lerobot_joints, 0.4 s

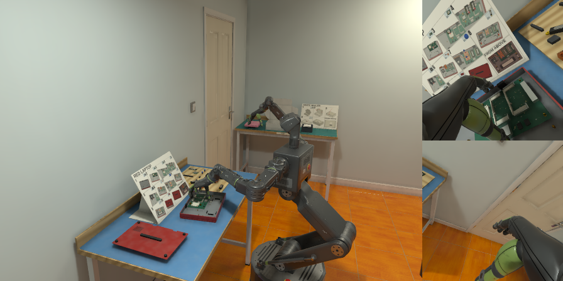R joints 111 58 -60 87 -100 105 -155, 480 -362 317, 0 0 -100, 100 0 0, 96, tips 15 -12 123, 21 106 124, 4 106 125, -13 107 122, -28 104 102. L joints 97 99 -95 122 56 -64 53, 409 479 46, 9 6 -99, -92 -39 -11, 96, tips 15 11 123, 24 -102 125, 6 -102 125, -10 -43 56, -22 -42 51. Torso joints 264. Base. Camera -582 1745 877, 56 -78 -29, -81 -58 0
{"right_j1.pos": 110.6, "right_j2.pos": 58.1, "right_j3.pos": -60.2, "right_j4.pos": 86.6, "right_j5.pos": -99.8, "right_j6.pos": 105.1, "right_j7.pos": -155.1, "right_grip.pos": 100, "right_thumb_x.pos": 14.9, "right_thumb_y.pos": -12.0, "right_thumb_z.pos": 123.1, "right_index_x.pos": 21.1, "right_index_y.pos": 105.6, "right_index_z.pos": 124.2, "right_middle_x.pos": 3.9, "right_middle_y.pos": 106.3, "right_middle_z.pos": 125.3, "right_ring_x.pos": -12.5, "right_ring_y.pos": 106.7, "right_ring_z.pos": 121.6, "right_little_x.pos": -28.2, "right_little_y.pos": 104.4, "right_little_z.pos": 102.2, "left_j1.pos": 97.1, "left_j2.pos": 98.8, "left_j3.pos": -94.8, "left_j4.pos": 121.6, "left_j5.pos": 56.4, "left_j6.pos": -64.2, "left_j7.pos": 52.7, "left_grip.pos": 100, "left_thumb_x.pos": 14.7, "left_thumb_y.pos": 11.4, "left_thumb_z.pos": 123.3, "left_index_x.pos": 24.0, "left_index_y.pos": -102.2, "left_index_z.pos": 124.9, "left_middle_x.pos": 6.1, "left_middle_y.pos": -102.0, "left_middle_z.pos": 125.4, "left_ring_x.pos": -10.4, "left_ring_y.pos": -42.9, "left_ring_z.pos": 55.6, "left_little_x.pos": -22.0, "left_little_y.pos": -42.1, "left_little_z.pos": 50.9, "t1.pos": 263.6, "forward.pos": 0.0, "left.pos": 0.0, "turn_left.pos": 0.0}

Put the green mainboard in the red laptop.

{"right_j1.pos": 110.6, "right_j2.pos": 58.1, "right_j3.pos": -60.2, "right_j4.pos": 86.6, "right_j5.pos": -99.8, "right_j6.pos": 105.1, "right_j7.pos": -155.1, "right_grip.pos": 100, "right_thumb_x.pos": 14.9, "right_thumb_y.pos": -12.0, "right_thumb_z.pos": 123.1, "right_index_x.pos": 21.1, "right_index_y.pos": 105.6, "right_index_z.pos": 124.3, "right_middle_x.pos": 3.9, "right_middle_y.pos": 106.3, "right_middle_z.pos": 125.3, "right_ring_x.pos": -12.6, "right_ring_y.pos": 106.7, "right_ring_z.pos": 121.6, "right_little_x.pos": -28.2, "right_little_y.pos": 104.3, "right_little_z.pos": 102.2, "left_j1.pos": 99.2, "left_j2.pos": 98.2, "left_j3.pos": -89.9, "left_j4.pos": 121.1, "left_j5.pos": 61.2, "left_j6.pos": -69.6, "left_j7.pos": 49.3, "left_grip.pos": 100, "left_thumb_x.pos": 14.8, "left_thumb_y.pos": 9.9, "left_thumb_z.pos": 123.9, "left_index_x.pos": 24.1, "left_index_y.pos": -102.8, "left_index_z.pos": 124.6, "left_middle_x.pos": 6.1, "left_middle_y.pos": -103.0, "left_middle_z.pos": 125.4, "left_ring_x.pos": -10.3, "left_ring_y.pos": -40.3, "left_ring_z.pos": 63.9, "left_little_x.pos": -22.1, "left_little_y.pos": -40.6, "left_little_z.pos": 54.9, "t1.pos": 263.6, "forward.pos": -0.1, "left.pos": 0.1, "turn_left.pos": 0.0}
